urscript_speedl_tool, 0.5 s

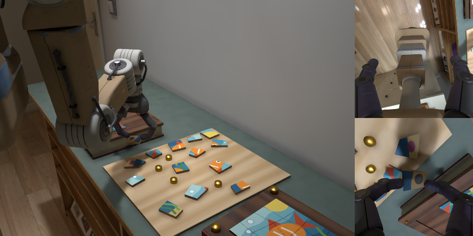R -137 485 862, -2 100 3, -96 -2 26, 33, tips 0 -25 131, 0 24 131. L -508 221 723, 0 100 0, 96 0 27, 126, tips 0 75 146, 0 -74 147. Base. Camera 551, -1 44 90, 100 3 0

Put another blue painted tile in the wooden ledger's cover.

speedl(in_tool([-0.092, 0.170, 0.005, -0.01, -0.02, -0.98]), a=5) # right
rq_move(219) # right
set_thumb([0.000, 0.000, 0.000]) # right
set_index([0.000, 0.000, 0.000]) # right
speedl(in_tool([0.000, 0.000, 0.000, 0.00, 0.00, 0.00]), a=5) # left
rq_move(0) # left
set_thumb([0.000, 0.000, 0.000]) # left
set_index([0.000, 0.000, 0.000]) # left
set_base([0.000, 0.000, 0.000])
